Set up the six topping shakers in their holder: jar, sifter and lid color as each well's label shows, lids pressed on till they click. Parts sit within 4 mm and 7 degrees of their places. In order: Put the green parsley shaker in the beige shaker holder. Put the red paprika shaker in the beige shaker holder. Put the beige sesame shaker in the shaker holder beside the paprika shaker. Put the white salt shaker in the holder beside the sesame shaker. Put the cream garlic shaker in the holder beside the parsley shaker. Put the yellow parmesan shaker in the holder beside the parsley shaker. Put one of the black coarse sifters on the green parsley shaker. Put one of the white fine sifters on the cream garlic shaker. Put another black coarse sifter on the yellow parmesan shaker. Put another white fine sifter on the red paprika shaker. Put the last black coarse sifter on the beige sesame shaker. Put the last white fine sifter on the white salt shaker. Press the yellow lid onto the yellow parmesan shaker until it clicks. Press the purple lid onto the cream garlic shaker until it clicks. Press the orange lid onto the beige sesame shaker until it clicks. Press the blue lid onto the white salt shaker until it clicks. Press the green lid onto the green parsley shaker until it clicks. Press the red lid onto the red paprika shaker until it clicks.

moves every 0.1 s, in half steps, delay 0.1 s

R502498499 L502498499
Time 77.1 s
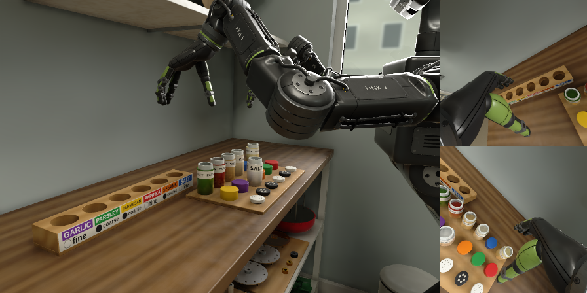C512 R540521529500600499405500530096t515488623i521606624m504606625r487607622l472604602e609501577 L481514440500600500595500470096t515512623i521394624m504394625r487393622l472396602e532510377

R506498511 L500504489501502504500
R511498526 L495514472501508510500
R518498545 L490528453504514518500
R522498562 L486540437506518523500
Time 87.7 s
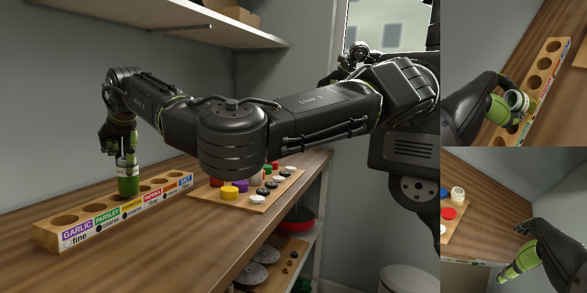C512 R606521564500600500430500571096t515488623i521606624m504606625r487607622l472604602e691504534 L443553429500600500550500413043t515483624i524425625m507425625r490458556l478459551e504520354

L449500452499496503500
L465502466500496500500
L481502481
L495498493
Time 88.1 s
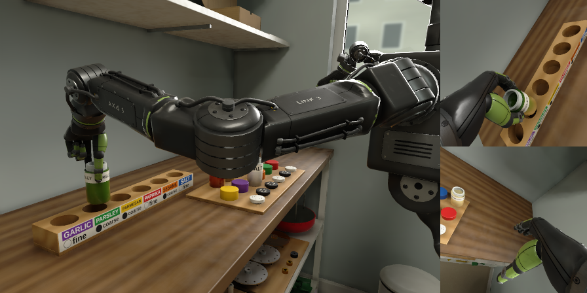C512 R606521564500600500430500571096t515488623i521606624m504606625r487607622l472604602e691504534 L430554417501600500552500415043t515483624i524425625m507425625r490458556l478459551e503520357

hold
hold
L502496499
hold
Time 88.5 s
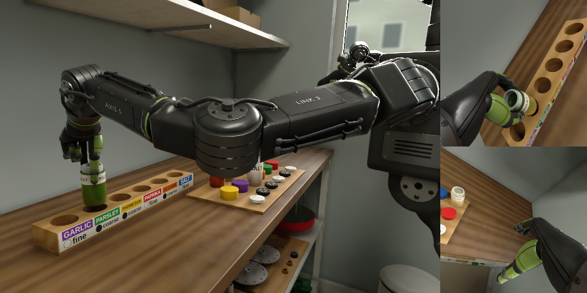C512 R606521564500600500430500571096t515488623i521606624m504606625r487607622l472604602e691504534 L430554417500600500552500415043t515483624i524425625m507425625r490458556l478459551e503520357

L502500499
L501506497501500502500
L501514497
L501518497
L502528499
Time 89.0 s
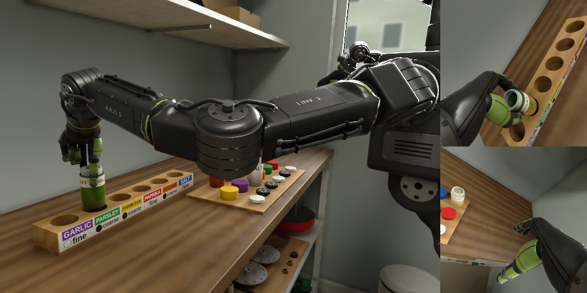C512 R606521564500600500430500571096t515488623i521606624m504606625r487607622l472604602e691504534 L429557417500600500552500415043t515483624i524425625m507425625r490458556l478459551e503521356

L503538501
L502540499t504473494r500499499
L502532499
L502520499
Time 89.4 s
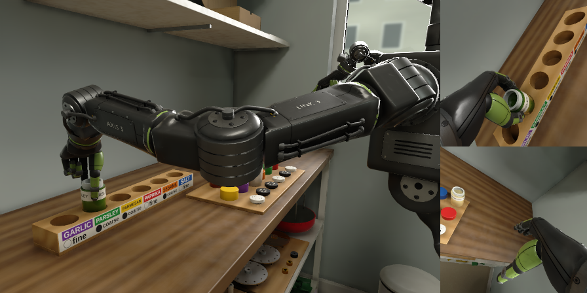C512 R606521564500600500430500571096t515488623i521606624m504606625r487607622l472604602e691504534 L429565417500600500552500415043t515483624i524425625m507425625r490457556l478459551e504524356

hold
L504498499
hold
hold
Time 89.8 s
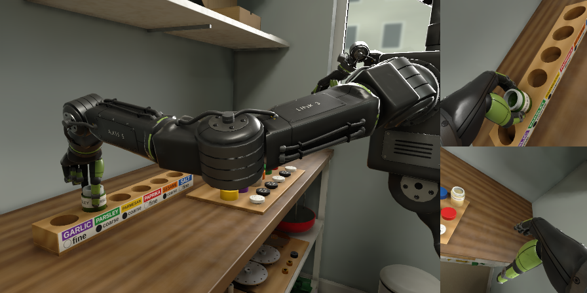C512 R606521564500600500430500571096t515488623i521606624m504606625r487607622l472604602e691504534 L429567417499600500552501415043t516483624i524424625m507426625r490457556l478459551e504525356

Lt501486498i499507499m500506498
L502496499t499500500i500501500m500501500
Lt500502500i500498500m500498500
Lt500504500i500496500m500496500
L502492499t500509500i500490500m500489500r500501502l500501501
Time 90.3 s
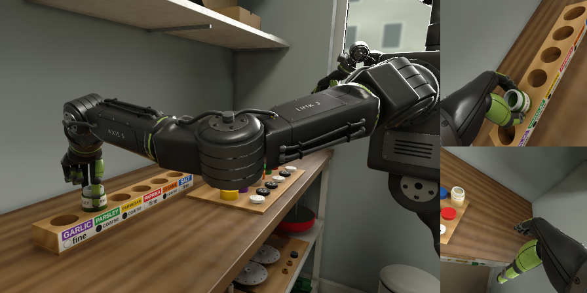C512 R606521564500600500430500571096t515488623i521606624m504606625r487607622l472604602e691504534 L429567417500600500552500415049t516486625i524422626m507423626r490457556l478459551e504525356

L504486501t500511500i499488500m500487500r501503503l501502505
L514480510t499507500i499492500r500502506l500501504
L528476524m500496500r500501504l500501503
L547476543l501501504
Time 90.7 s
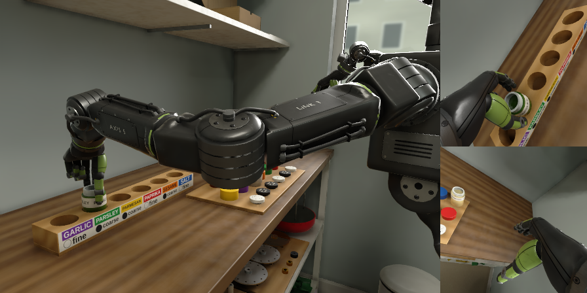C512 R606521564500600500430500571096t515488623i521606624m504606625r487607622l472604602e691504534 L432563419499600500552501415070t515496625i524411626m507411626r490460561l478460555e504524355

L563480558r500500502l501501504
L571486568t500499500r500500502
L574490572r500500502e496496506
L576490573r500500502l500500501e494502513
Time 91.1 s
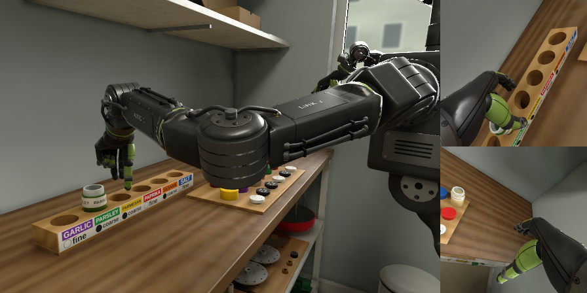C512 R606521564500600500430500571096t515488623i521606624m504606625r487607622l472604602e691504534 L447561434499600500552500415069t515495625i523411626m507411626r490460563l479461559e505523354

L576488573r500500502e493510522
L576490573r500500502
L574490572
L574492572
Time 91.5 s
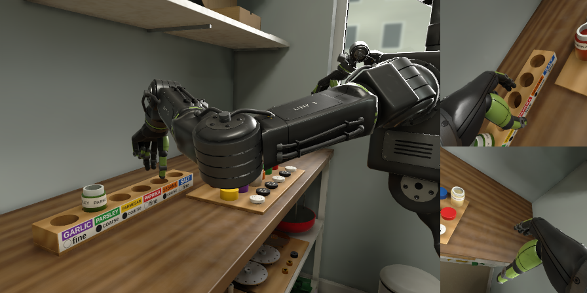C512 R606521564500600500430500571096t515488623i521606624m504606625r487607622l472604602e691504534 L463559450499600500552501415069t515495625i523411626m507411626r490460566l478461559e503526360

L576492573
L576490573
L576490573
L576492571499500498500
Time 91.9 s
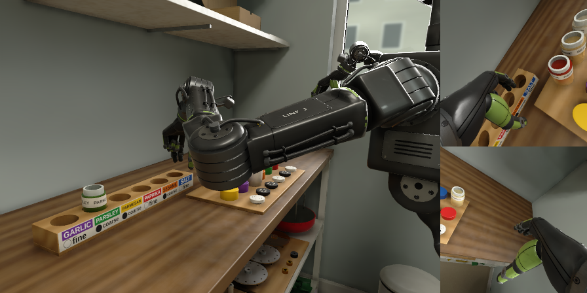C512 R606521565500600500430500571096t515488623i521606624m504606625r487607622l472604602e691504534 L480557467499600500552501415069t515495625i523411626m507411626r490460566l478461559e501531373

L574490572
L567490565
L560492555
L544494542
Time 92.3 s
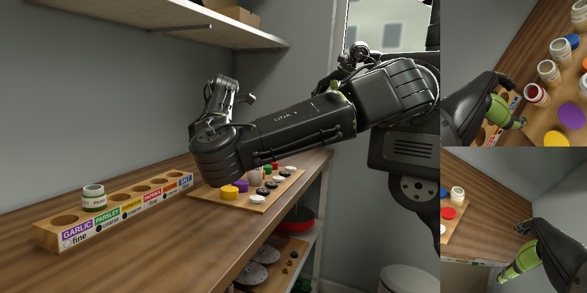C512 R606521565500600500430500571096t515488623i521606624m504606625r487607622l472604602e691504534 L495555482500600500552500415069t515495625i523411626m507411626r490460566l478461559e500534389

L531496527
L515496512
L504498501
hold
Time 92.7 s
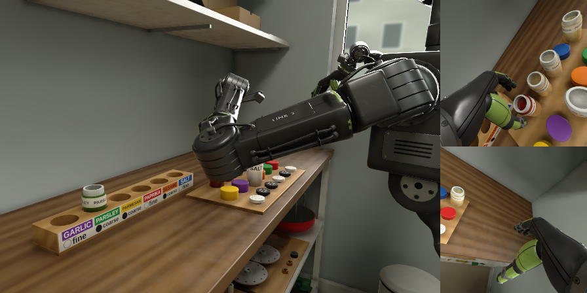C512 R606521565500600500430500571096t515488623i521606624m504606625r487607622l472604602e691504534 L499555486500600500552500415069t515495625i523411626m507411626r490460566l478461559e501535394

hold
L499516496500502500500t500496500i500504500m500505500e499502492
L499534496e502508487
L501542496t500496500i500504500m500505500
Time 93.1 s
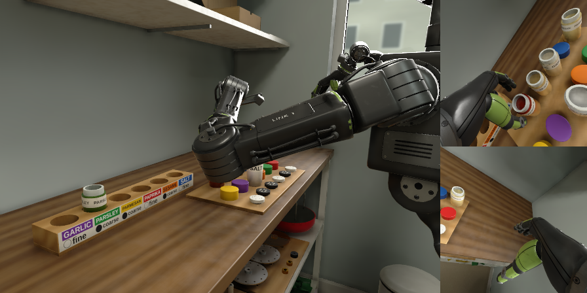C512 R606521565500600500430500571096t515488623i521606624m504606625r487607622l472604602e691504534 L499558486500600500552500414065t515493625i523413626m507413626r490460566l478461559e501535393

L499538496t500496500i500504500m500505500
L499530496t500496500i500504500m500505500
L501518497t500496500i500504500m500505500
L501508497t500496500i500505500m500506500
